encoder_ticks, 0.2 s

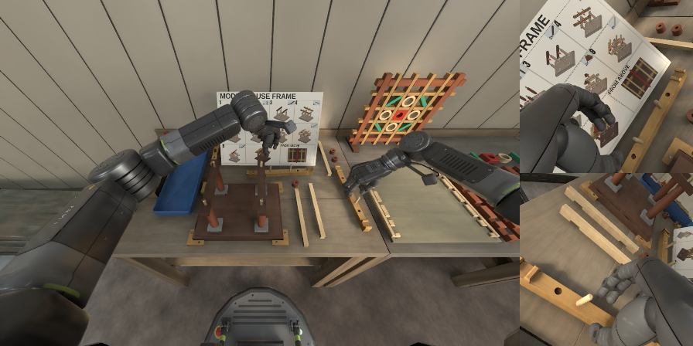R joints 75 61 -82 75 121 -76 -89, 467 -350 830, 0 0 -100, -7 100 0, 33, tips 15 23 124, 24 71 125, 6 71 125, -10 40 66, -21 39 60. L joints 79 14 -69 83 51 -75 38, 573 -37 940, 0 0 -100, -89 45 0, 33, tips 15 -22 124, 24 -71 125, 6 -70 125, -10 -40 66, -22 -39 60. Torso joints 262. Base. Head 0 45. Camera 107 -2 1349, 66 0 -75, 0 -100 0
2899,2746,1114,2900,3426,1186,1035,33,15,23,124,24,71,125,6,71,125,-10,40,66,-21,39,60,2944,2205,1266,2998,2626,1192,2478,33,15,-22,124,24,-71,125,6,-70,125,-10,-40,66,-22,-39,60,262,0,0,2048,2048,2560

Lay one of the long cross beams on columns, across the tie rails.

2899,2746,1114,2900,3426,1186,1035,33,15,23,124,24,71,125,6,71,125,-10,40,65,-22,39,60,2929,2135,1237,2939,2528,1169,2613,34,15,-22,124,24,-71,125,6,-70,125,-10,-40,66,-21,-39,60,262,0,0,2048,2048,2559
